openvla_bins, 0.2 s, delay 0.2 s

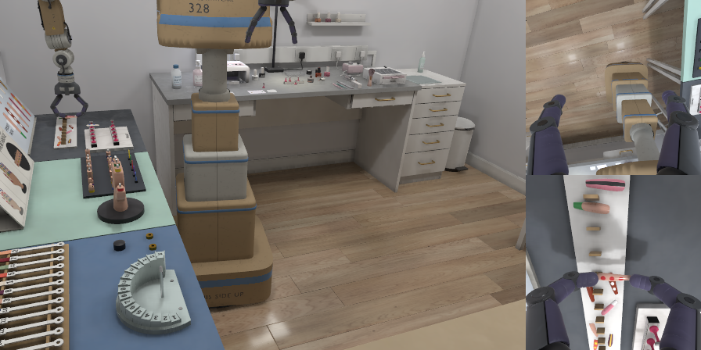R -766 -229 1818, -7 90 43, 95 -8 31, 37, tips 0 -26 130, 0 27 130. L 27 -421 1406, -5 90 43, -98 4 -19, 126, tips 0 75 146, 0 -74 147. Base. Camera 1412, 5 -90 -43

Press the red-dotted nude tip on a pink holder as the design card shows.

155 138 96 128 127 128 45 128 129 128 128 126 127 128 128 128 128 128 128 255 128 128 128 128 128 128 128 128 128
